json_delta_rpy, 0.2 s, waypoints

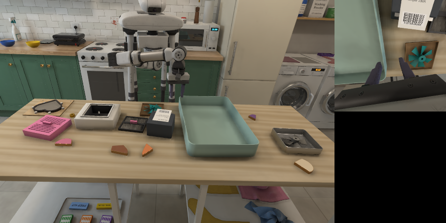R 667 83 122, 0 -1 -100, 0 -100 1, 48. Base. Camera 1605 -142 567, -85 16 -50, 17 99 3

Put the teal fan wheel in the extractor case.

{"arm": {"position": {"x": 0.3, "y": 0.0, "z": -0.2}}, "base": {"forward": -16.9, "left": -37.0, "turn_left": -0.1}}
